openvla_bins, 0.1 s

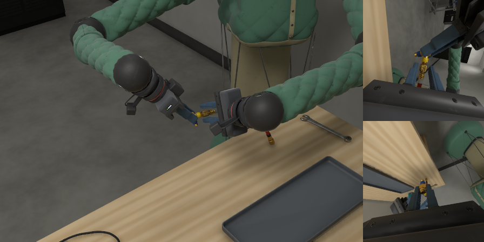R 24 -14 1135, 66 46 60, -31 -56 77, 15. L 66 -22 1146, -56 -1 83, -20 -97 -14, 27. Camera 1663, -5 -80 -60

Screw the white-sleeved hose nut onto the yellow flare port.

128 128 128 128 128 128 0 128 128 128 148 124 131 63
